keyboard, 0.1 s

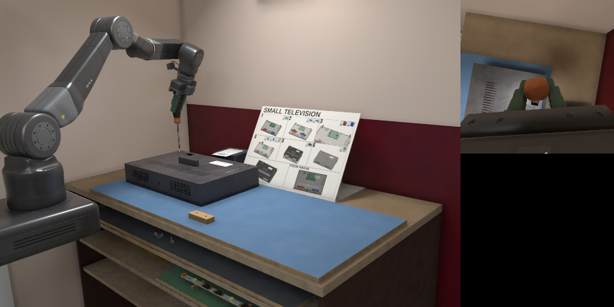R -224 217 1763, -35 91 22, 51 -1 86, 31. Base. Camera 482, -1 23 97, 100 4 0

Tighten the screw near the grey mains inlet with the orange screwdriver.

> f1 x31
